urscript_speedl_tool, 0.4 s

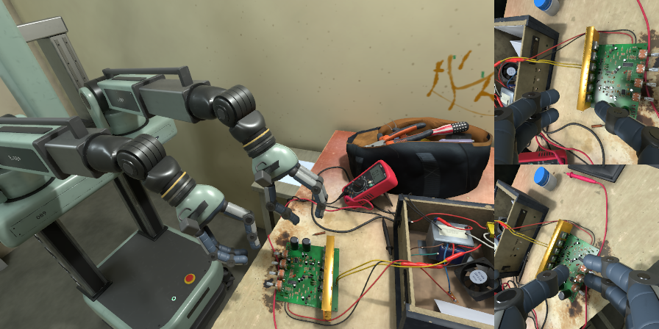R -69 407 325, 60 76 -26, -80 55 -25, 15, tips 0 -16 145, 12 15 146, -12 15 146. L 49 396 386, 43 83 -36, -84 51 17, 38, tips 0 28 145, 12 -27 146, -12 -27 146. Camera 1288, -9 56 82, 99 17 0

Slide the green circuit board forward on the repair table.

speedl(in_tool([0.000, 0.000, 0.000, 0.00, 0.00, 0.00]), a=5) # right
rq_move(225) # right
set_thumb([0.000, 0.000, 0.000]) # right
set_index([0.000, 0.000, 0.000]) # right
set_middle([0.000, 0.000, 0.000]) # right
speedl(in_tool([-0.002, 0.000, -0.011, 0.00, 0.00, 0.00]), a=5) # left
rq_move(178) # left
set_thumb([0.000, 0.000, 0.000]) # left
set_index([0.000, 0.000, 0.000]) # left
set_middle([0.000, 0.000, 0.000]) # left
